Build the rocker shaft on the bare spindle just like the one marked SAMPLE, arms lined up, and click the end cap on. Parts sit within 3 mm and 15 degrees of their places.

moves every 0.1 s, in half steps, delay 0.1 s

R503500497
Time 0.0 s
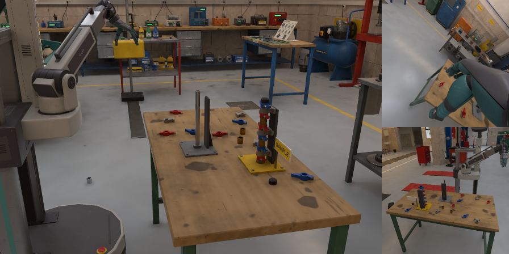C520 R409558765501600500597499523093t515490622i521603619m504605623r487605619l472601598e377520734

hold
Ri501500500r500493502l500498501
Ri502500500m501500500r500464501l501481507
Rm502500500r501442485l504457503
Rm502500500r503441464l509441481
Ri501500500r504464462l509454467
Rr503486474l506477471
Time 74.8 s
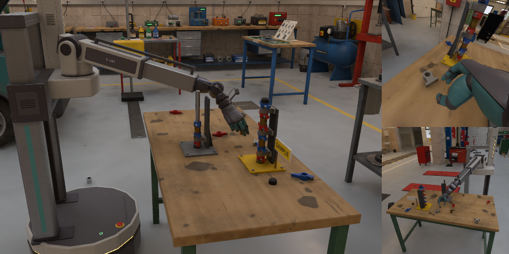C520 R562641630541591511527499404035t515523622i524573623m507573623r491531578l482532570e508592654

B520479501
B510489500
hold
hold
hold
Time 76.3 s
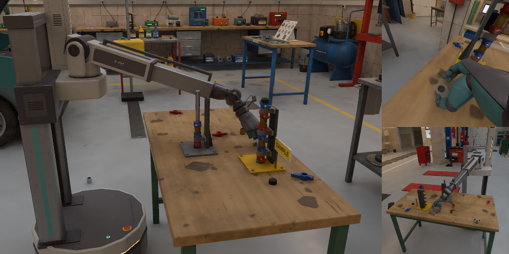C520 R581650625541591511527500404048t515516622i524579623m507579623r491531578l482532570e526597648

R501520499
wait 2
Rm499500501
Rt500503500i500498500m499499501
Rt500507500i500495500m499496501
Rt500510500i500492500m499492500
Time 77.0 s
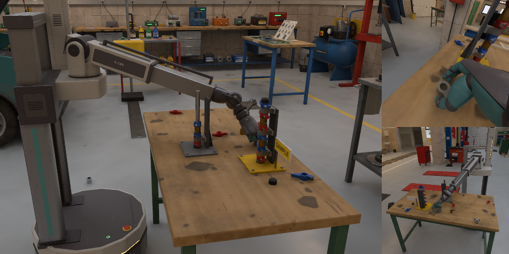C520 R581653624541591511527499404046t515517622i524578623m507579623r491531578l482532570e527601648

Rt500511500i500490500m499489500
Rt500510500i500489500m499487500
Rt500500499i500497500m500498499
Rt501508497i499497499m500498498r500499498l500500499
Rt502516494i499494498m499494497r500499496l501499497
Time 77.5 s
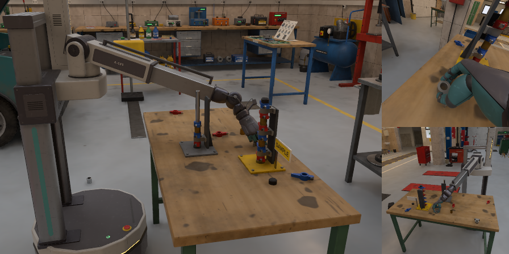C520 R581653624541591510527499404030t515525622i524569623m507572623r491531578l482532570e527601648

R501498501t502520493i498491498m499491497l502499496
R501478501t502517494i499490498r500499496l502500496
R499456501t502515495m500491498r500499496l502500496
R491450502500504500500t501511497i499493499m500492499r500499496l501499496
R480456508500512500500t501512496m500492498r500499496l501499496
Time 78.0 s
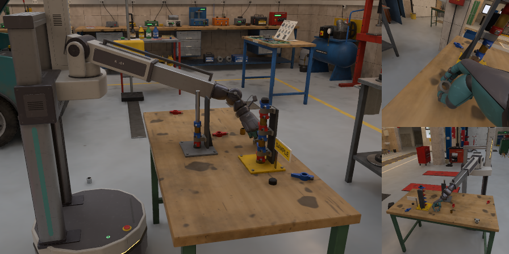C520 R581647625541591511526500404026t515529621i524568623m506571623r491530573l484531563e526597648

R461472517501524499500t501515495i498492498m500491497r500499496l500500497
R441490524500538500500t502517494i499491498m500490496r500499496l500500498
R424498532501548501500t502518494r500499496l500500498
R415500535501552501500m500490497r500500496
R427500529499546501500r500500496l500501499
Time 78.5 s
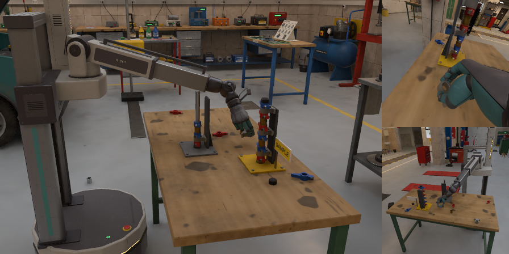C520 R566642630543590499496501400025t515529621i524567623m506571622r492528568l483530558e520591658

R442502523499538501500
R442504523500538503500
R432502527501544504500
R414502533503556503500r500501497
R404502537501562501500
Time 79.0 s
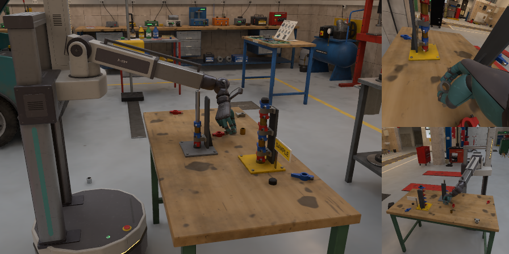C520 R548642636539590482457500410025t515529621i524567623m506571623r492528565l483531557e514591671

R412502534500556503500
R437502526500542503500
R467502514500524503500
R490502504
R500502500
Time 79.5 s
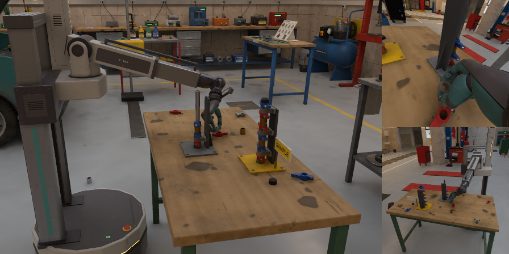C520 R530642643530590469427500431025t515529621i524567623m506571623r492529564l483531557e510591678

R501502499501500501500
hold
R500500500 B498507500
B496518500
B493530500
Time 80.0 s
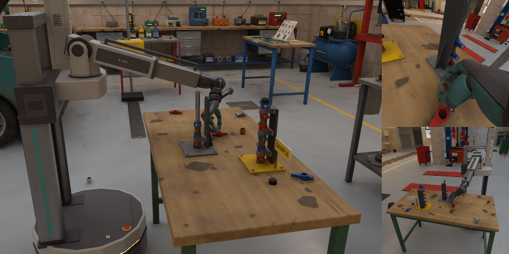C520 R530643644529591469427500431025t515529621i524567623m506571623r492529564l483531557e510591679

B490540500
B488547500
B487550500
B488549500
B489546500
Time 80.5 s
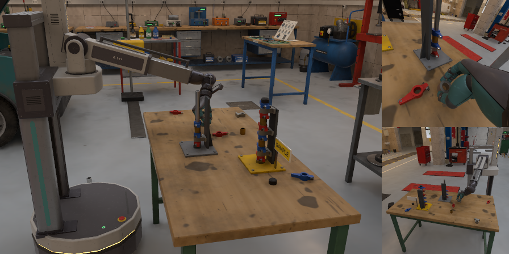C520 R519642666529591469427500431025t515529621i524567623m506571623r492529564l483531557e500591699

B490538500
B493527499
Ri498491498 B496514499
hold
hold
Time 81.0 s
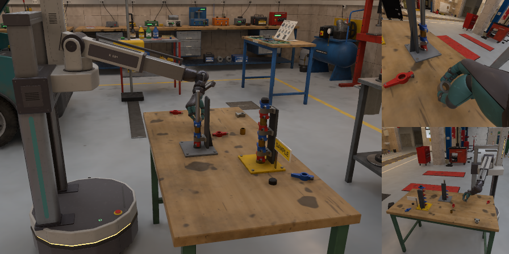C520 R511642679529590469427500432025t515529621i524567623m506571623r492529564l483531557e491591714

hold
hold
hold
hold
R501504499
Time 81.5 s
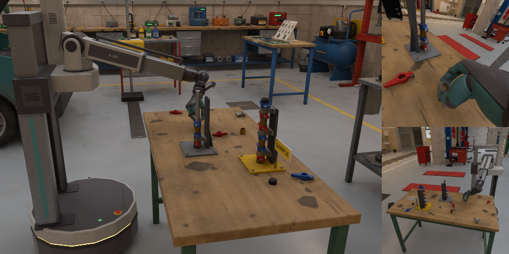C520 R512642679529591469427500432025t515529621i524567623m506571623r492529564l483531557e491591714

R503522500
R503542500
R503548500
R503542500
R501524499
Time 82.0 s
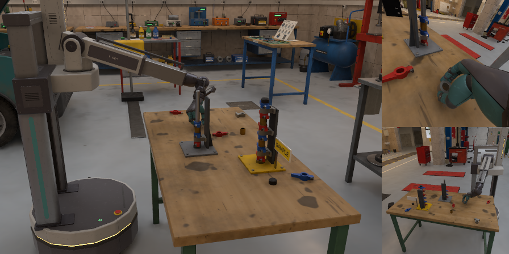C520 R512651679529591469427500432025t515529621i524567623m506571623r492529564l483531557e492598714

R500508500
hold
hold
R503502500t501513496i498493498m500492498r500500499
Rt500504499i499498500m500497500l501500500
Rt500499500i500501500m500501500r499500500l500500499
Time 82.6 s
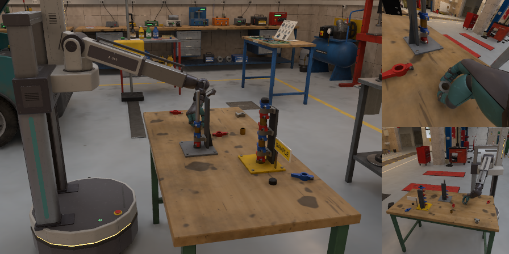C520 R512653679529591469427500432025t515528621i524567622m506571622r492529564l483531557e492600714

Rr499500500l499500500
Ri500501500m500501500r500500499l500500501
Rt500500499i500501500m500502500r501500500
Rt500498500i500503500m500504500
Rt500492500i500507500m500509500r500500503l500500502
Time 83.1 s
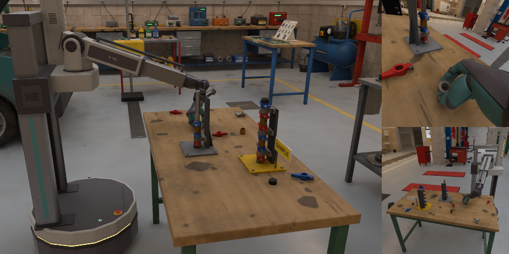C520 R512653679529591469427500432030t515526621i524569623m506572622r492529564l483531556e492600714

Rt500492500m500510501l500499506
Rt500495500i500505500m500509501r499501509l500500509
R500498500m500506501l500500505
R500484500m500505501r499501504l500502508
R500466500m500501500r500501503
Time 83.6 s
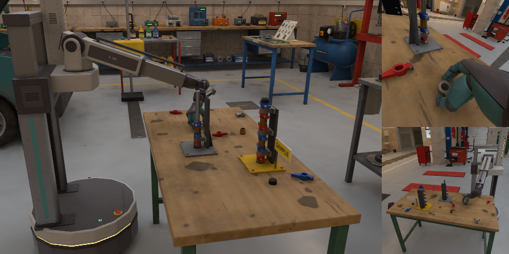C520 R512652679529591469427500432046t515518621i524577623m506583623r492530573l482531564e492600714

R494460508m500496500r500501503l500501505
R485464519m500494500r500501503
R473468538m500495500
R461470552500498500500
R464480541500488500500
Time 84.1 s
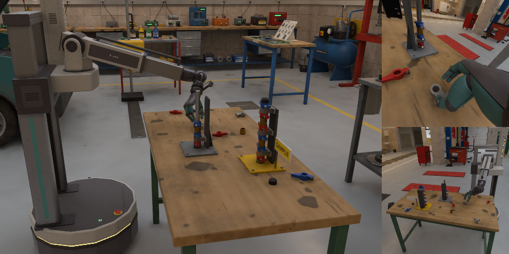C520 R508642685529591469427500431044t515518621i524577623m506578623r491531578l482532570e488592718

R478488520500478500500
R492496497500462500500
R501502480500448500500
R504504472500434500500
R504502469500428500500
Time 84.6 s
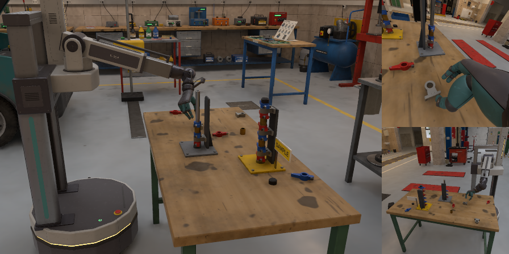C520 R504640687538591481454500411044t515518621i524577623m506578623r491531578l482532570e474589721

R506502468500426500500
R507502466499426499500
R507504466500426497500
R507504469501426499500
R508502468500426497500
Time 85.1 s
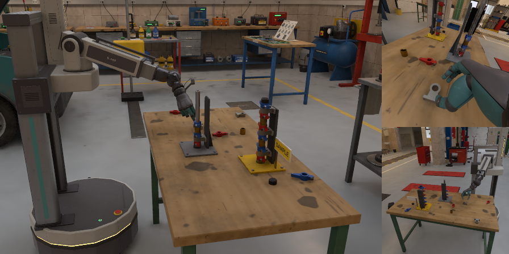C520 R505641680541591509520501402044t515518621i524577623m506578623r491531578l482532570e455589705

R508502468500430497500
R508502471500434497500
R510500472499438499500
R511500471499438499500
R513502469501434499500
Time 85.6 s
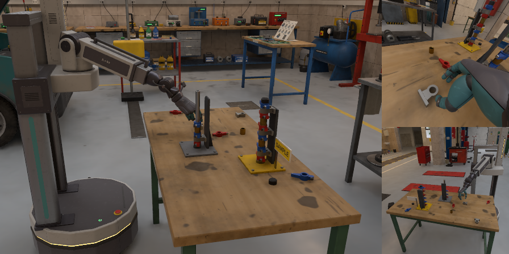C520 R507642673528591530572501431044t515518621i524577623m506578623r491531578l482532570e448589683

R513502472503436497500
R512500478502448496500
R509498486500462497500
R505500493
R503500497500494500500
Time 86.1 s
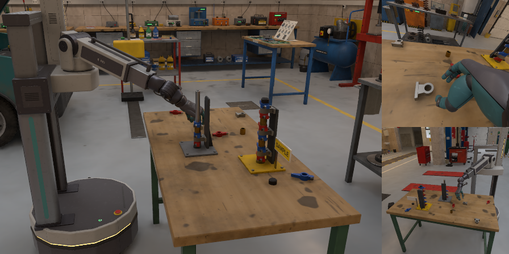C520 R508642668512591540596500471044t515518621i524577623m506578623r491531578l482532570e453590664

hold
hold
R508510523t500498500i500502500m500502500
R514520544500498500500
R516530550m500501500
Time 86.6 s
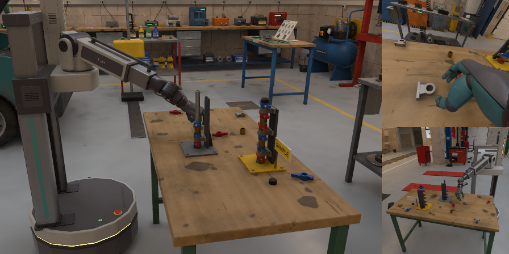C520 R509644671512591540596500472046t515517621i524578623m506579623r491531578l482532570e454591664

R515538543
R509542527
R504538510
R501522501
hold
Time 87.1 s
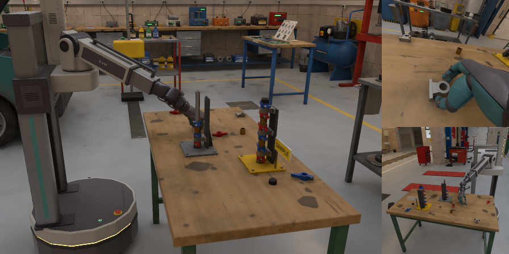C520 R512653679512591540596500472047t515517621i524579623m507579623r491531578l482532570e457599671

R501504501501498501500
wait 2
Rt500501500i500498500m499499500
Rt500504500i500495500m500495500
Rt500508500i500492500m500492500
Rt500510500i500490500m500489500
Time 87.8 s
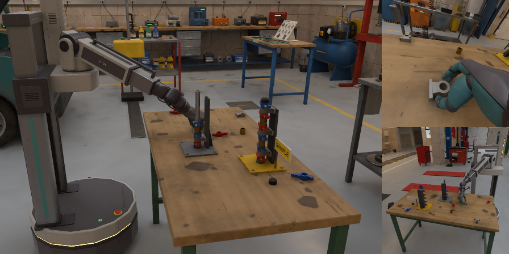C520 R512653679512591541596500473045t515518621i524577623m507578622r491531578l482532570e457599670

Rt500509500i500489500m499488500
Rt500509500i500496500m499489500
Rt500502499i499499499m499500499r500500499
Rt501510497i498495499m499498498r500499496l501500498
Rt502517494i498490498m499493497l502499496
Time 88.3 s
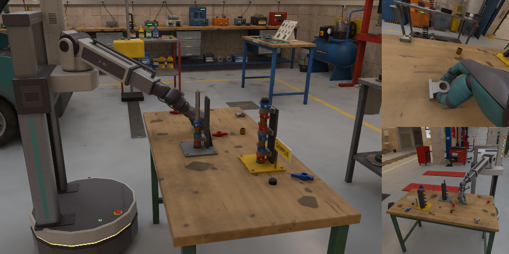C520 R512653679512591541596499473029t515525622i524569623m507570623r491531578l482532570e457599670

Rt502518494i499489498m499491498r500499496
R500500500t502519494i499487497m499489497r500499496l502499496
R500480500i499486497r500499496l501499496
R500456497500502500500t503519494i498487497r500499496l501499496
R496436487500510500500t502513496i498491498m500494498r500499496l501500496
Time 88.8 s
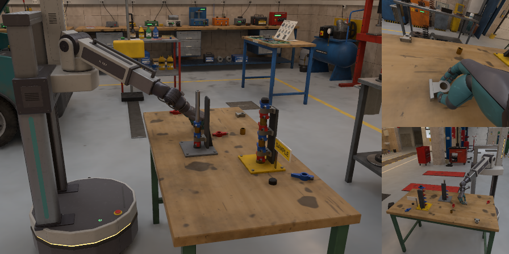C520 R511652679511591541596500473027t514527621i524568623m506569622r492530573l483530564e457598670

R491430473500520500500t502515495r500499496
R485422451500536500500t502517495i499489498m500493498r500499496l500500498
R479418433500550500500t503519494m500492498r500499496l500500498
R472414425500560503500t503520493i499488497m500491497r500500496
R471414424500562503500l500501499
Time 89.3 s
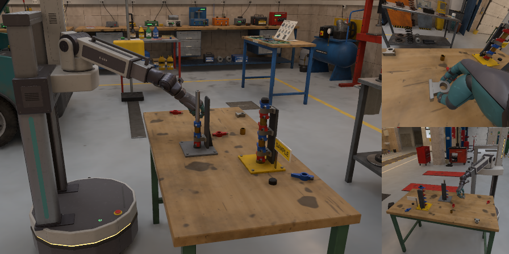C520 R508632668521591537587500450027t514526622i524568623m506569622r492528568l483530559e450582670

R471410424500564500500r500500497l500501499
R471410424500566500500
R469410425499566501500
R469410425499566501500r500501498
R469412422499568501500
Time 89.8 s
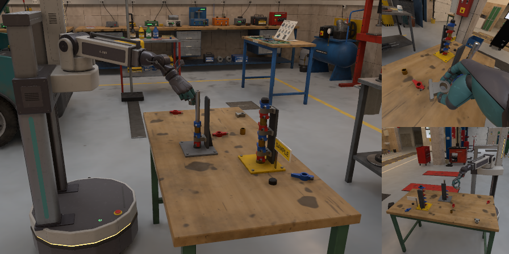C520 R500608648538591520545501411027t515526621i524567623m507569622r492528565l483531556e444562671

R471414421499570501500
R475418422499566501500
R479424424499564501500
R484440436499554501500
R491458454499538501500
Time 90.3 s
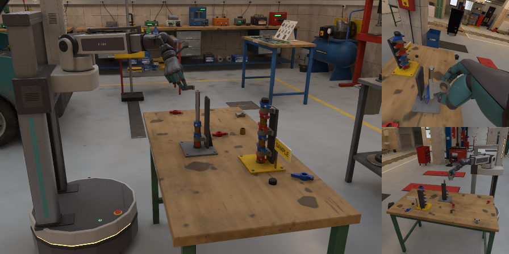C520 R492586626542590495485501401027t515526621i524567623m507569622r492529564l483531556e449543667

R497476476499522501500
R502492493
hold
hold
hold
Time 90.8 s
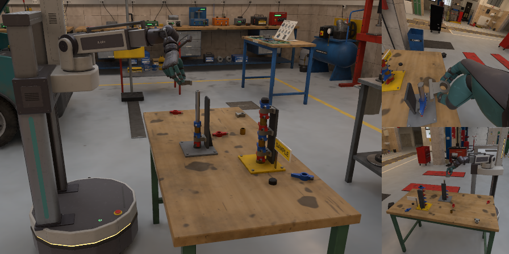C520 R491580619540590486467500405027t515526621i524567623m507569622r492529564l483531556e454539664

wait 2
R504502502
hold
R501500501
hold
R504500499
R523502492
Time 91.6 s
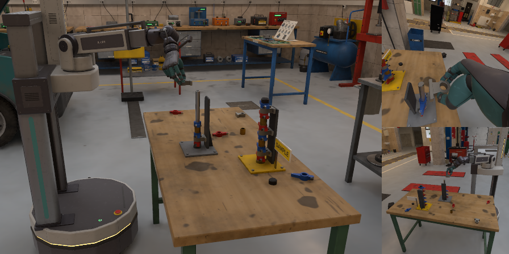C520 R491580620540591486468500405027t515526621i524567623m507569622r492529564l483531556e454539664

R543502488501502501500
R557504483500504503500
R560504480500504503500
R552510482
R539518486500502500500
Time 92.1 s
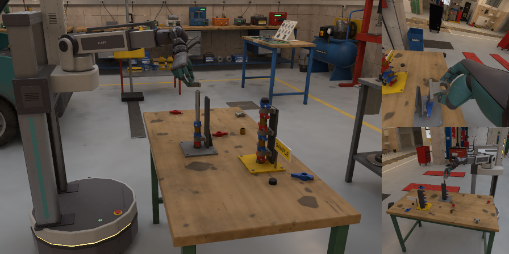C520 R502581616538591486465500406027t515526621i524567623m507569622r492529564l483531556e466539660

R521522494t504520493i498488497m499492498
R510524499
R501524501
R500524500
R500528500
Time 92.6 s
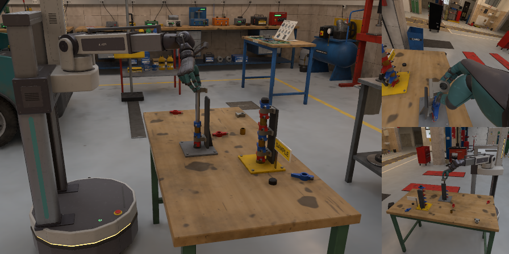C520 R507587614538591485465500406027t516526621i524568623m506569623r492529564l483531556e472544658

R500532500
R501534499
R501538499
R500546500
R501556501
